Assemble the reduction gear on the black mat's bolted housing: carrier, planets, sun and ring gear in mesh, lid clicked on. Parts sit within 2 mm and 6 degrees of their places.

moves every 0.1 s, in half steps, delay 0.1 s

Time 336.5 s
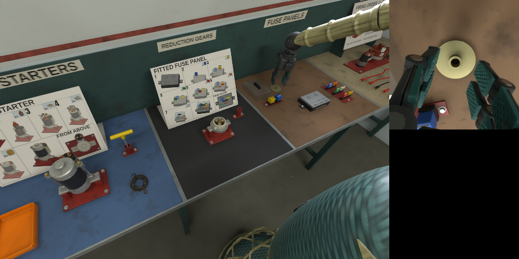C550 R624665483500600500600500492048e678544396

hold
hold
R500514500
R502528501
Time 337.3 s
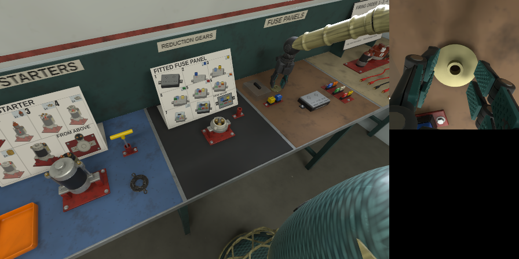C550 R624674483500600500600500492048e677548399

R498510499500500500500
hold
hold
R500500500500500500490
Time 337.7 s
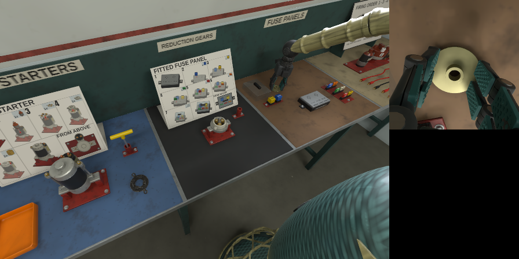C550 R624675484500600500600500492048e676549399

R500500500500500500490
R498502499500500500460
R499502497500500500490e506506501
R501502498500500500473
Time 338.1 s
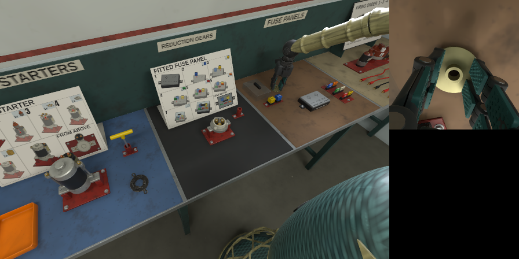C550 R624675484500600500600500492019e676549399

R500502500
hold
hold
R498498499
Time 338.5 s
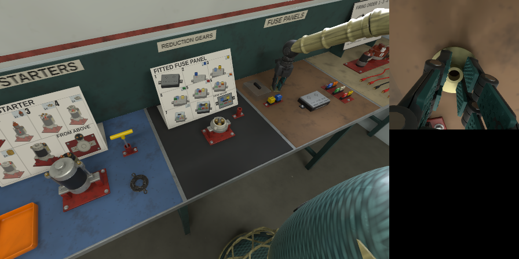C550 R624675483500600500600500492019e677549399

R498484499
R495466496
R482446483
R465436471
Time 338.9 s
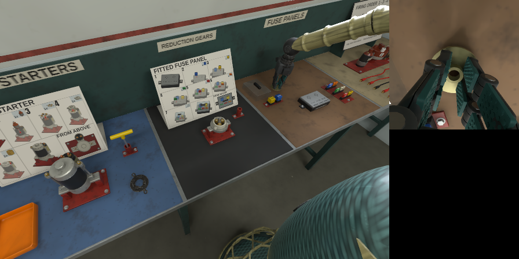C550 R622667481500600500600500492019e677545397

R447432456e491452476
R435434446e488450473
R434434443e482448472
R430432442e478446470
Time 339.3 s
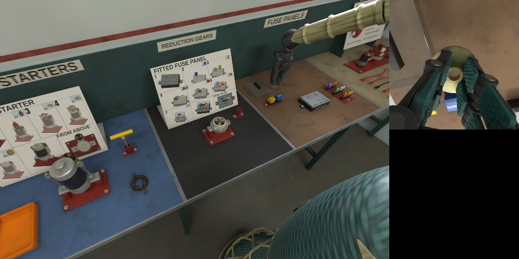C550 R610654471500600501600500492019e674533391

R431434440e478448472
R431436440e476452471
R427444438e471454471
R422452436e465458475
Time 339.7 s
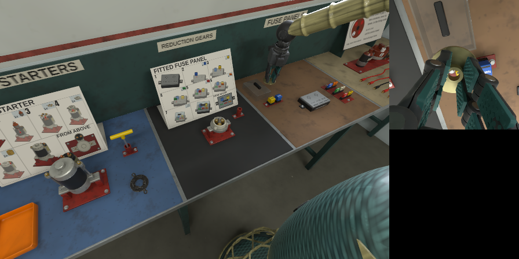C550 R594640455500600501600500492019e669522384

R419462432e462462478
R418476429e457468483
R416486429
R416494429
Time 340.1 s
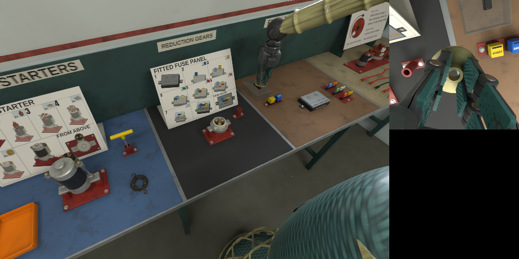C550 R578635441500600501600500492019e659514379

R414500428e445478490
R416504429
R418508429
R418510429e438488491
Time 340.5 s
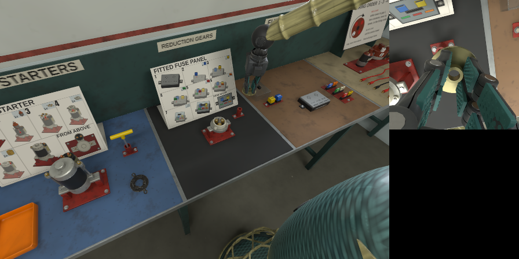C550 R558637423501600500600499492019e645509376

R414514428
R418518429499500502500
R418520429
R420520430e429498492
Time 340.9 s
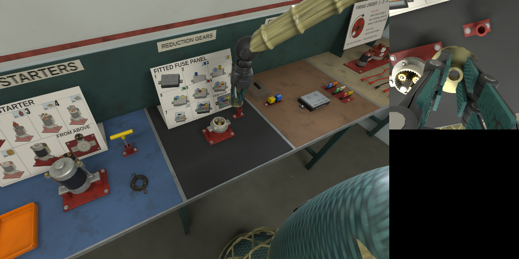C550 R541641407500600500600500492018e628506372

R427518438
R438516448
R458510463
R473506477
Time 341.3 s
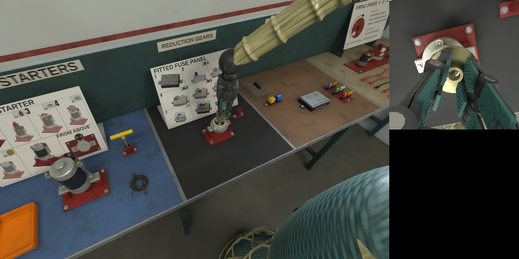C550 R530644397500600500600500492018e615506369

R489502491
hold
hold
hold
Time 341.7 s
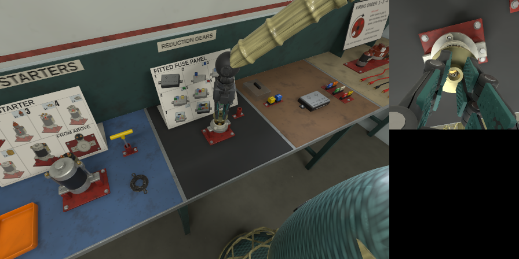C550 R528644396500600500600500492018e614506369

hold
R500500500
R502500501
hold
R500500500
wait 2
R500508500
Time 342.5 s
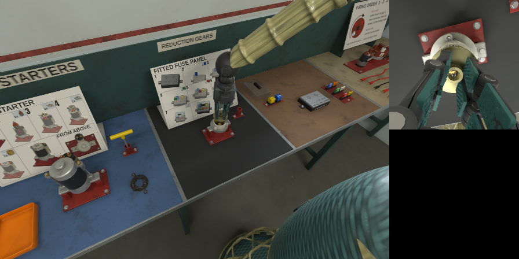C550 R529644396500600500600500492018e614506369

R500516500
R498518499e497512512
R498516499e498510510
R500518500
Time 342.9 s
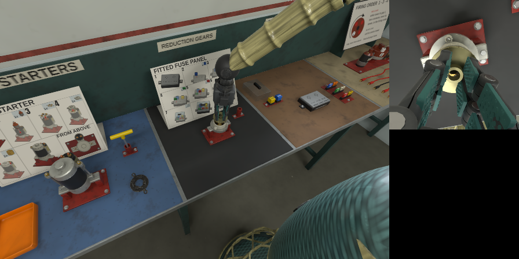C550 R528648396500600500600500492018e612508371

R500520500
R499522497
R501522498
R500514500
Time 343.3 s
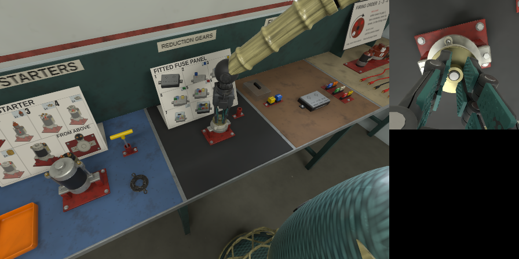C550 R528653396500600500600500492018e610510372

hold
hold
hold
R500504500
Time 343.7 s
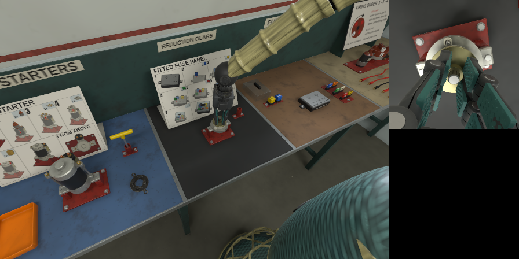C550 R528654396500600500600500492018e609510372

R500506500
R500510500
R500514500
R500516500
R500520500
hold
R500518500
R500514500
R500508500
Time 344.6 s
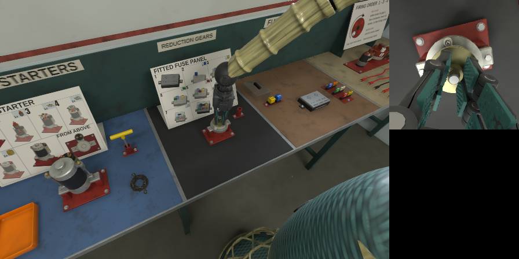C550 R528654396500600500600500492018e609510371

R500502500
R500496500
R500494500
R500492500
